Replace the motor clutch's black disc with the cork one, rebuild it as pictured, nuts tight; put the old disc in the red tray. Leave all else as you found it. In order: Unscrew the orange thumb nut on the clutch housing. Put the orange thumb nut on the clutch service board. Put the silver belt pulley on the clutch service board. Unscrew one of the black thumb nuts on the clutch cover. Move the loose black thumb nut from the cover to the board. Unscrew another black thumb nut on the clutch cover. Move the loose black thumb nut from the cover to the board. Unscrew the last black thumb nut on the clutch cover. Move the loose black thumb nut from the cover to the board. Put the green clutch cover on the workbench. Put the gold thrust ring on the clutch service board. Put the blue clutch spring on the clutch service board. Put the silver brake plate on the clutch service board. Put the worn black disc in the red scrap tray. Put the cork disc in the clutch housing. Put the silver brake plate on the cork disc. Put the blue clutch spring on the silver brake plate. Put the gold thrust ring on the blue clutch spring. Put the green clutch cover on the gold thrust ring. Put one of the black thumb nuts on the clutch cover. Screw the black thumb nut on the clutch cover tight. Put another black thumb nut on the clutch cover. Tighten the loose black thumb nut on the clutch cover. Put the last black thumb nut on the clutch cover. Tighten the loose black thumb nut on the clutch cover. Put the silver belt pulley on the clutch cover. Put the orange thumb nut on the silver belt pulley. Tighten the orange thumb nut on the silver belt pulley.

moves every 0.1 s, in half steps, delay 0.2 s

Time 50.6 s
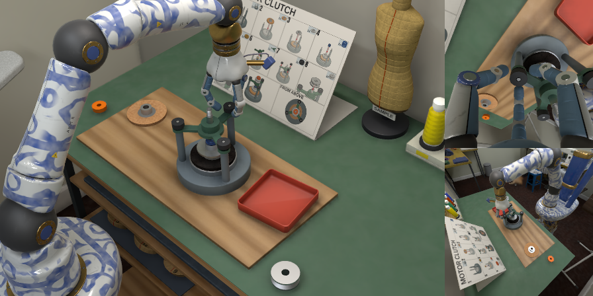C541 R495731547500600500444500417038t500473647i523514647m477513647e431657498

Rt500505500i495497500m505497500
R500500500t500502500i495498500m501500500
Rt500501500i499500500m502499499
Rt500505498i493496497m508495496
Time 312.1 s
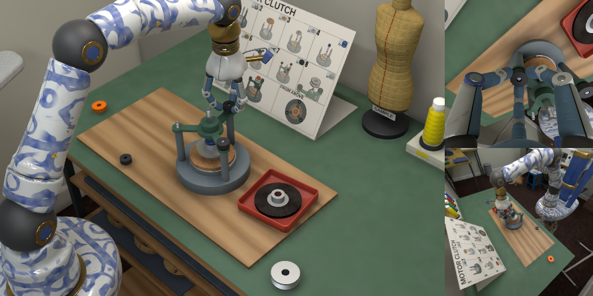C541 R495730548500600501449501414026t500480646i519510646m482511646e431656498

R498500500500414500500t500496500i504502500m497501500
R498498498500394500500i503502500
R500498498500392500500t500497500
R502498500500392500500t500498500m498501500
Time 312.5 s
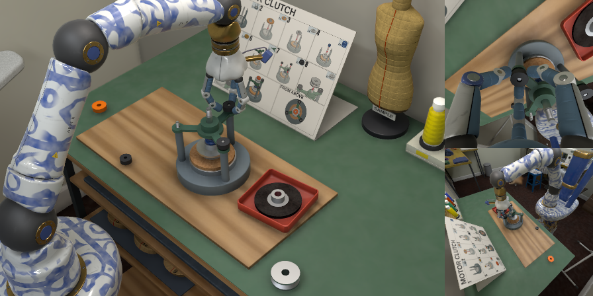C541 R494730548500600500486500401032t500477646i521512646m479512646e432656496

R500500500500392500500t500498500i501501501
R498500500502392500500
R500498500502392500500
R502498500500392500500
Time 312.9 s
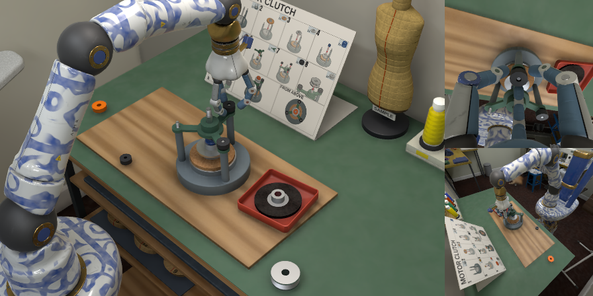C541 R494730548500600500563500423037t500474646i523513646m477513647e435655493

R500500500500392500500
R500500500500392500500e516500481
R500498500500392498500
R500500500500392500500
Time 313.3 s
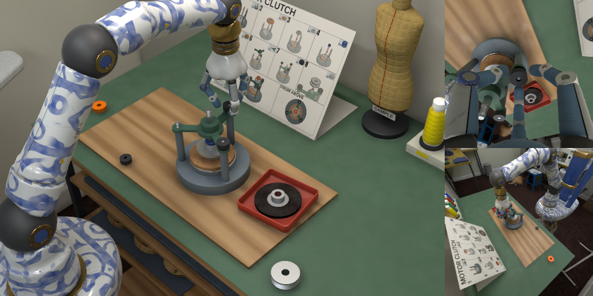C541 R494730548500600500600500505038t500473646i523514647m477513647e438655490

R500500500500392500500
R500500500500394500500
R500498498500394500500
R500498500500392500500
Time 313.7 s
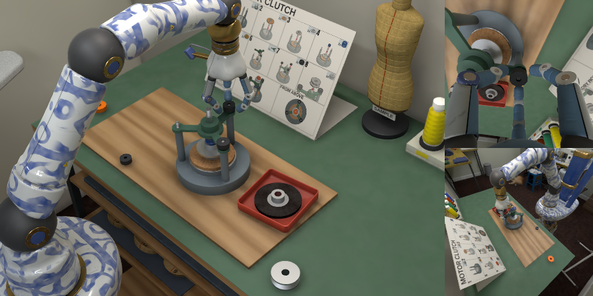C541 R495730548500600500564500577038t500473646i523514647m477513647e441656487

R500500500500392500500
R500500500500392500500
R500498500500392500500
R500498500500392498500
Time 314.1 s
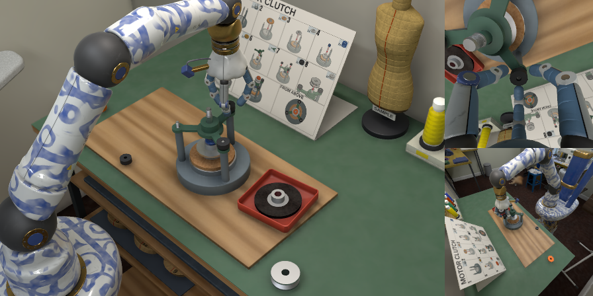C541 R495730548500600500486500599038t500473646i523514647m477513647e444657485

R500500500502392498500
R500500500500392500500
R500500500500392500500
R498500500500392500500e520510484
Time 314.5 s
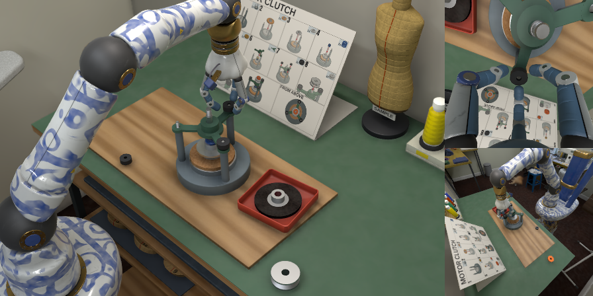C541 R495730548500600500424500565038t500473646i523514647m477513647e447658482

R500498498500394500500t500501500i498499500m502499500
R502498500500392498500t500504500i495497500m504498500
R500500500500396498500
R498500500500434500500t500504500i495497500m504497500
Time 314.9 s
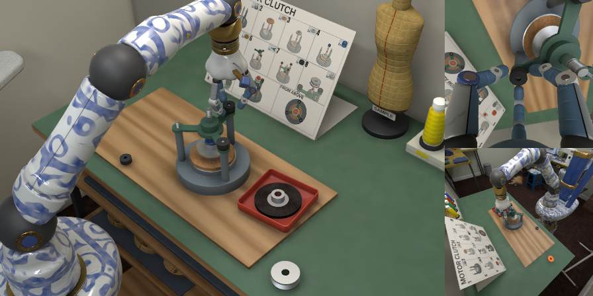C541 R495730548500600500401500488036t500474646i523513647m478513647e451660479

R500500500500476500500t500504500i495497500m504497500
R500500500t500504500i495497500m504497500
Rt500504500i500500499m501500500
Rt500502499i495497497m505498498
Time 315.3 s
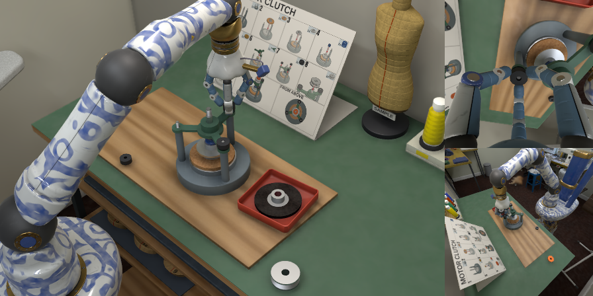C541 R495730548500600500414500449026t500479646i518510647m482510647e452660478

R500500500t500506497i490494495m510495495
R500500500500506500500
R500500500500542500500
R500498500500584502500
R500498500500604502500i489495495
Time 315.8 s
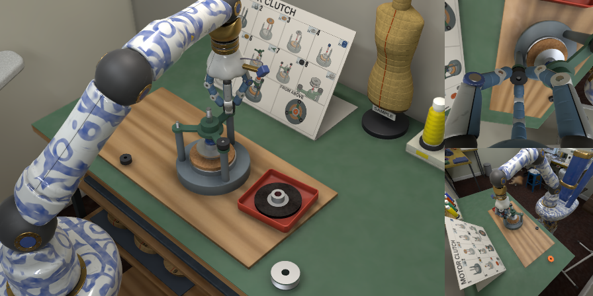C541 R495730548500600500411500455024t500480646i517510647m483510646e452660479

R500500500500608500500t500507497i488494494m510493495
R500500500500608500500t500508497i487494494m511493495
R500498500500608500500t500509496i486493493m512492494
R500498500500610500500
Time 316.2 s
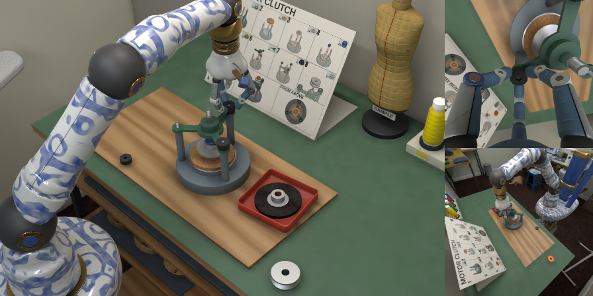C541 R494730548500600500405500531024t500480646i517510647m483510646e448658482

R500498500500608500500
R500500500500608502500i487493494
R500500500500608502500
R500498500500608500500
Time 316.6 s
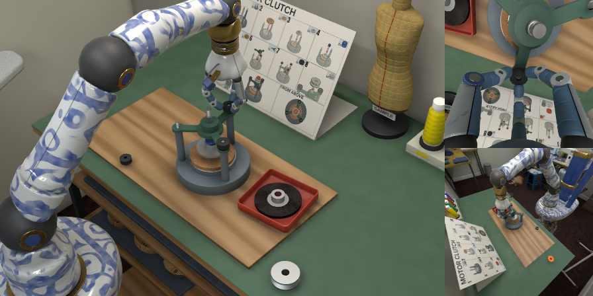C541 R494730548500600500459500591024t500480646i517510646m483510646e444657485

R500498500500608500500
R500500500500608500500e491498507
R500500498500608502500
R500498498500608502500
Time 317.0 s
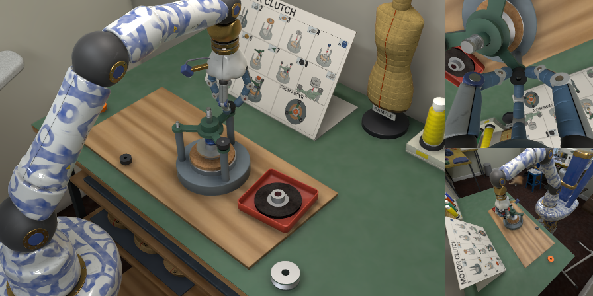C541 R495730548500600500550500587024t500480646i517509647m483510646e441656487

R500498500500608500500
R500500500500608500500
R500500500500608500500
R500498500500608500500
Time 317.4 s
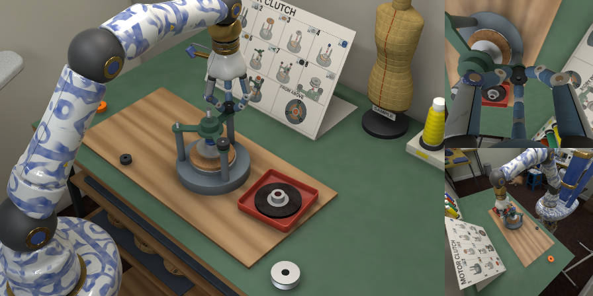C541 R495730548500600500595500532024t500480646i517509647m483510646e439656489

R500498500500608502500
R500500500500608502500
R498500500500608500500
R498500500500608500500
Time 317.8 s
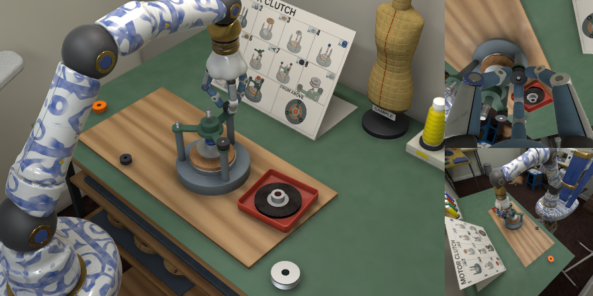C541 R495730548499600500588501452024t500480646i517509647m483510646e436656492

R500500500500610500500
R500500500500610500500
R500500500500608500500t500507497i489495495m509494495
R500500500500608502500t500503499i496498498m504498498
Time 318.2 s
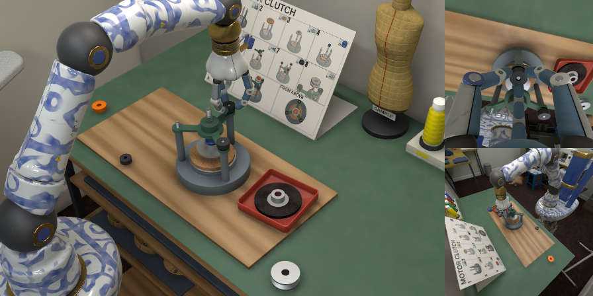C541 R495730547500600501523500403024t500480646i517509647m483510646e433656495

R500500500500602502500t500499500i501500500m499500500
R500498500500564500500t500499500i501500500m499500500
R500500500500516500500t500498500i501501500m499500500
R500500500500460500500t500498500i501501500m498501500
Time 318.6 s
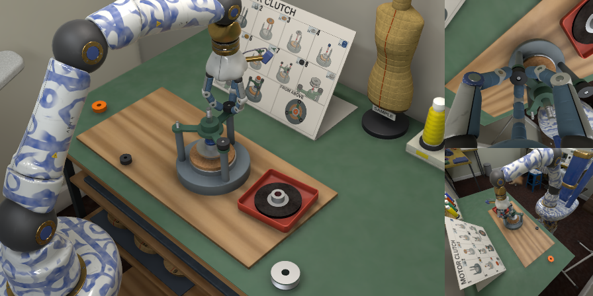C541 R494730547500600501449500414026t500479646i518510647m482511647e431656498

R500500500498414498500t500495500i504503500m495502500
R500498500500396498500t500496500i505503500m496503500
R500498500500392500500m497502500
R500500500500392500500i502501500
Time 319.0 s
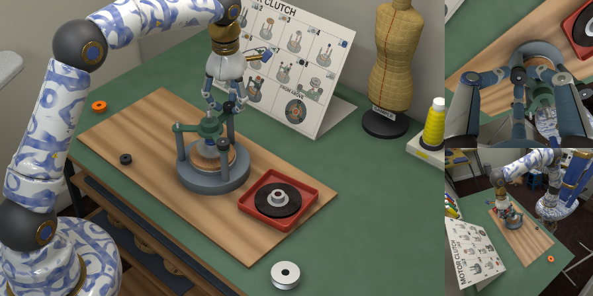C541 R494730548500600500486500401033t500475646i521512647m479512647e432656496

R500500500500392500500e518498482
R500500500500392500500
R500500498500392500500
R500500500500392500500
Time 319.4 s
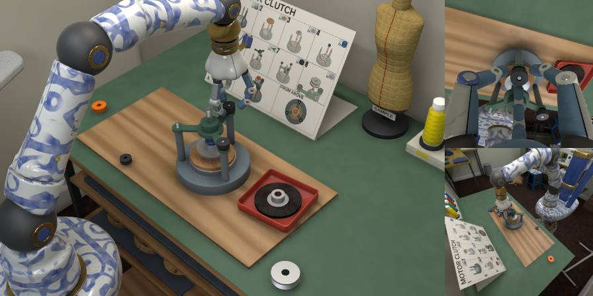C541 R494730548500600500564500423038t500473646i524513647m477513647e436655493

R500498500500392500500
R500500500500392500500
R500500500500394500500
R500500500500392500500
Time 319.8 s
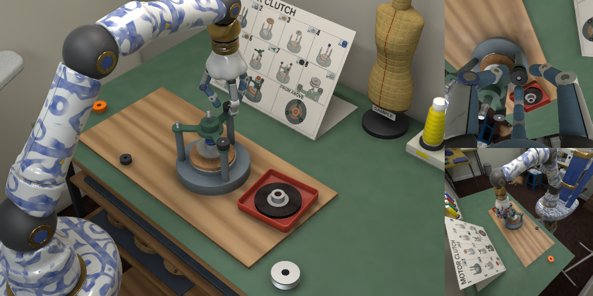C541 R494730548500600500600500495038t500473646i524513647m477513647e438655490

R500500500500392500500
R500500500500392500500
R500500500500392500500
R500498500500392500500
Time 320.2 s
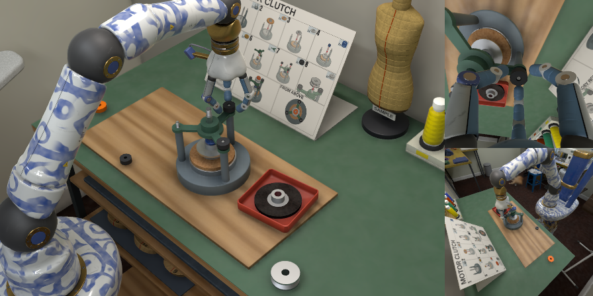C541 R494730548500600500571500570038t500473646i524513647m477513647e441656488

R500498498500392500500
R500500500500392500500
R500500500500392500500
R500500500500392500500
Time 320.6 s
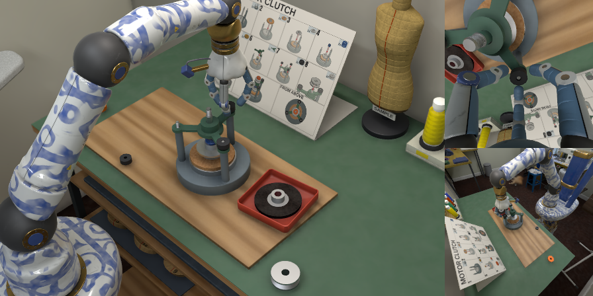C541 R494730547500600500486500599038t500473646i524513647m477513647e444657485

R500500500500394500500
R500500500502394500500e520508482
R500498500502392500500
R500498498500392498500
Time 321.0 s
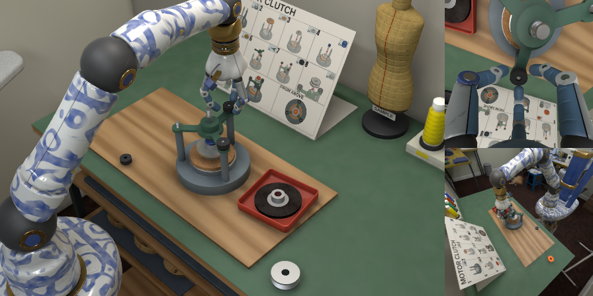C541 R494730548500600500424500565038t500473646i524513647m477513647e447658482

R498500500500392498500t500501501i497499500m502499500
R498500500500392500500t500504501i495497500m504498500
R500500500500398500500i495497500
R500500500500434500500t500506500i495497500m504497500
